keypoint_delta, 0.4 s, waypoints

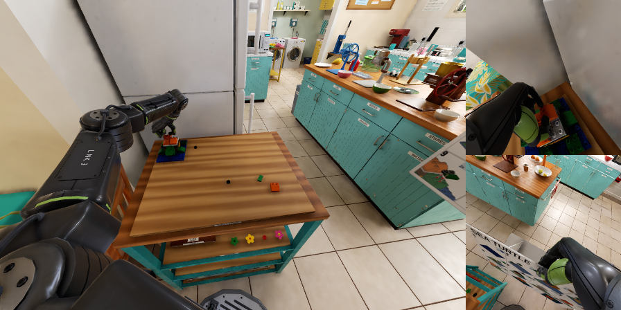R 643 71 131, -35 91 22, 93 32 18, 0, tips 14 40 124, 19 53 126, 3 54 126, -13 52 121, -27 52 109. L -324 434 632, -1 99 16, 99 -2 13, 11, tips 18 -28 107, 18 -64 108, 7 -45 62, -10 -43 56, -22 -42 51. Base. Head 24 41. Camera 1361, 0 66 75, 100 0 0

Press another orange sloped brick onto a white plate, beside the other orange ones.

R500499500495499499504502501t503519492i500486494m501497499r500498499l500500500 L499502499489500500512500502t500497498i501505498m500500500r500500500l501501501 B500500500
